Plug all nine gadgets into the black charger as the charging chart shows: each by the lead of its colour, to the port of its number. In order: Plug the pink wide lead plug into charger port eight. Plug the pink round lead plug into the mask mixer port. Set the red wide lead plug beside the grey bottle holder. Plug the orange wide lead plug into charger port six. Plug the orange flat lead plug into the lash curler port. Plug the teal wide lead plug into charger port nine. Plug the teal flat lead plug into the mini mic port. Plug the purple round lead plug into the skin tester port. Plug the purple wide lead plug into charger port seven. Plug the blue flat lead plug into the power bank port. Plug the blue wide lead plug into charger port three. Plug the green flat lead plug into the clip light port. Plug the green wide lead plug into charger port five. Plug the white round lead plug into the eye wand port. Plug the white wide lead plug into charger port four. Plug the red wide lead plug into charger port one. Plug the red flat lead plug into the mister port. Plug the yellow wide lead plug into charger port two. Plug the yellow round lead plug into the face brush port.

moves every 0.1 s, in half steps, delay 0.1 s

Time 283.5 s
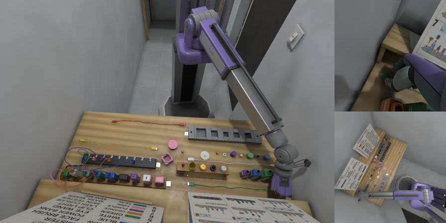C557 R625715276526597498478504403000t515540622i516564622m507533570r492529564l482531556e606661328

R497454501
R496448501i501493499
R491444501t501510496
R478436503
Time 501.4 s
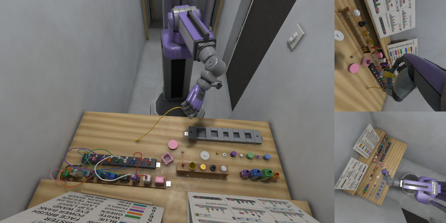C557 R514654353436577506489499401000t518534604i520561604m507533570r492529564l483531556e538616402

R539466517504500525500
R533470515504500520500
R527472513503500516500
R520476511504500514500
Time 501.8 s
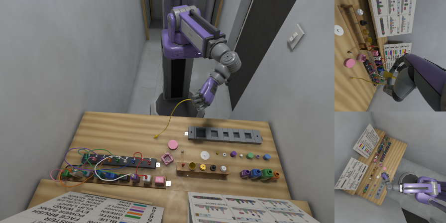C557 R522646357425565507490499401000t518534604i520561604m507533570r492529564l483531556e551614405

R515480507503500511500t502508495i500492496m500500499
R508488503t502505497i499495498
hold
R497498501
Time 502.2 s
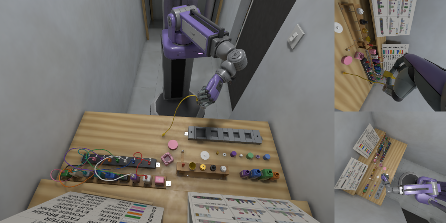C557 R524642358420560508490499401000t519534604i519561605m507533570r492529564l483531556e556612405

hold
hold
hold
R496500501
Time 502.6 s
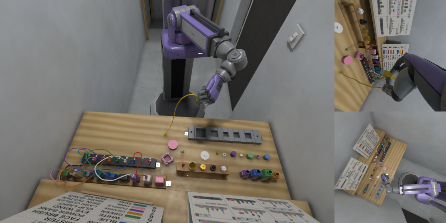C557 R524642358421560508490499401000t520534604i518561605m507532569r492529564l483531556e556612405

R494500500
hold
hold
hold
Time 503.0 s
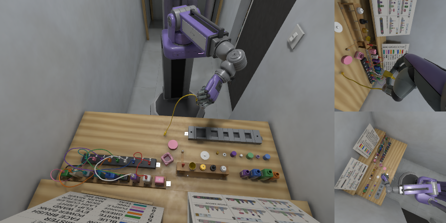C557 R524642358421560508490499401000t520534604i518561605m507532569r492529564l483531556e555612405

hold
hold
R500490500501500503500
R500482500
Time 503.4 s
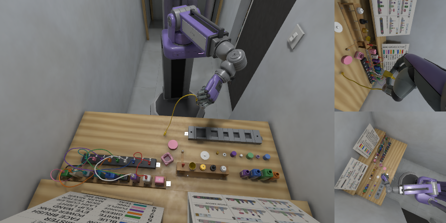C557 R524642358420560508490500401000t520534604i518561605m507532569r492529564l483531556e555612405

R488478498
R470478496
R448480493
R429482491t499506497i501494497m500500501
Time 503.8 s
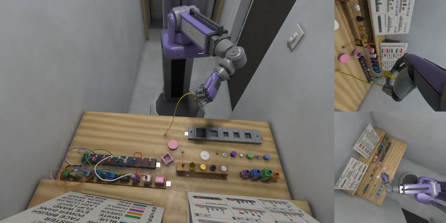C557 R520638357420559508490500401000t520534604i518561605m507532569r492529564l483531556e554609404

R415486491t499507496i501493496
R404494491t499508496i501492496
R396510489499500502500t500509495i502491495
R390524489t501510494i502490494
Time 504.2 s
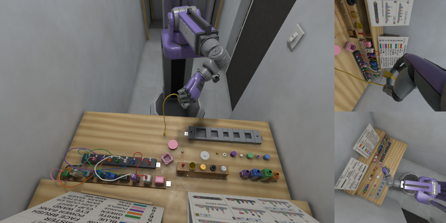C557 R504636355420560509490500401000t519534604i518561605m507532570r492529564l483531556e540607402

R390536489t501511494i502489494
R390546489
R402554491
R417556491
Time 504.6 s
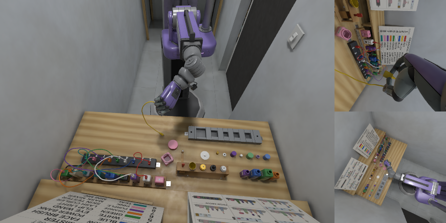C557 R478645351420559509489500401000t518534604i519560604m507532570r492529564l483531556e521613400

R438556490
R454558487498500499500
R465568478
R472578465499502497500
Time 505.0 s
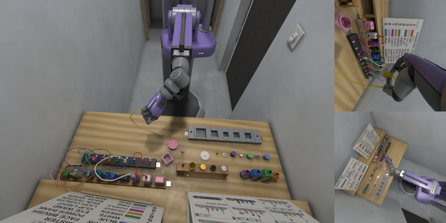C557 R465658348420559509489500401000t518534604i519560604m507532570r492529564l483531556e510623397

R478590451497504495500
R485600442497504495500
R494602443497504495500
R497598446
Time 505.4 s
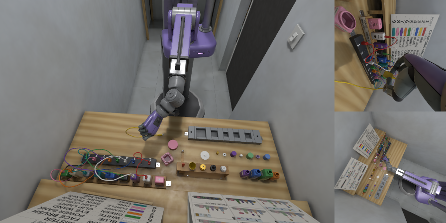C557 R461678337422561511486499401000t518534604i519560604m507532570r492529564l483531556e506639386

R496588454497502497500
R495576465
R496562480499500497500
R496552492
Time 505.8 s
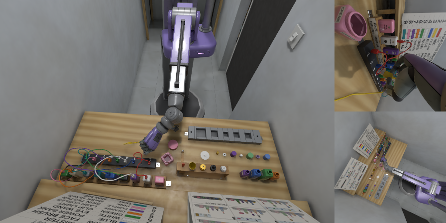C557 R460696328423562511484498401000t518534604i519560604m507532570r492529564l483531556e505655375

R498544499t501510494i502492496m500500499
R499538502t501506496i501495498
R499530502i501496498
R499520502
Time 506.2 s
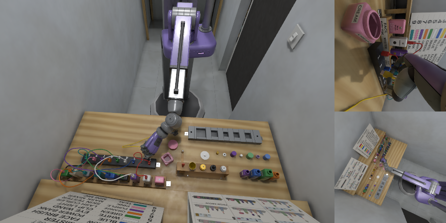C557 R460705327423563511484498401000t518534604i519561605m507532570r492529564l483531556e504664374

R499510502t500505497m500500501
Ri501494498
hold
hold
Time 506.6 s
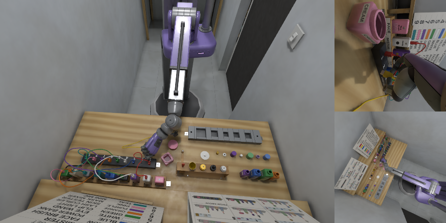C557 R460708327423563511484498401000t519534604i519562605m507532570r492529564l483531556e504666374

hold
hold
R501498503
hold
hold
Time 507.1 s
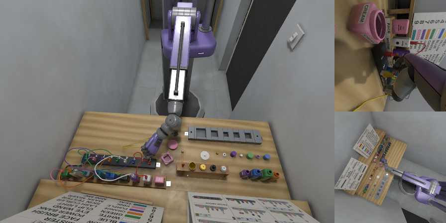C557 R460708328423563511484498401000t518534604i519561605m507532570r492529564l483531556e504666374

R500498500
hold
R498498499
R492498487
R485498474499502502500
R482498465i501493496
